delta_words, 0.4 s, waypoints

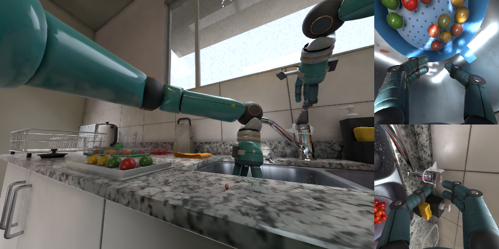R 401 -145 409, 40 57 72, 28 -82 49, 21, tips 0 -20 145, 12 19 147, -12 19 147. L 150 142 337, -14 98 -10, 9 -9 -99, 31, tips 0 25 146, 12 -23 147, -12 -24 147. Base. Head 29 -9. Camera 228, 0 -15 99, 100 0 0

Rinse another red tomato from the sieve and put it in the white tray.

R right 0 open 1t500500500i500500500m500500500 L right 20 down 36 near 1t500500500i500500500m500500500
